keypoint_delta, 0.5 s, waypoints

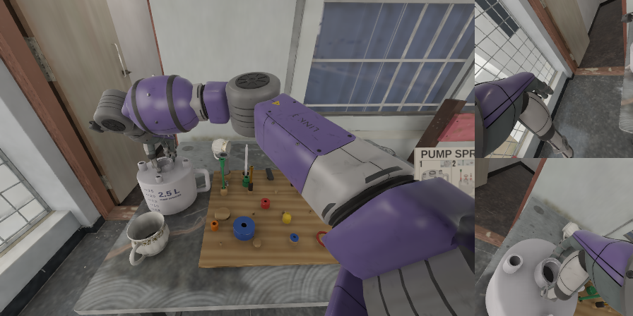R -239 287 452, 6 100 -1, 20 0 98, 51, tips 16 13 124, 24 80 126, 6 78 125, -10 43 56. L -412 102 44, 0 100 0, 74 0 -67, 96, tips 15 12 123, 21 -106 124, 4 -106 125, -13 -107 122. Base. Head -48 31. Camera 442, 0 51 86, 100 0 0

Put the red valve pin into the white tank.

R501469500495501481503501519t500491500i500510500m500511500r500496508 L500500500 B500500500 E500500
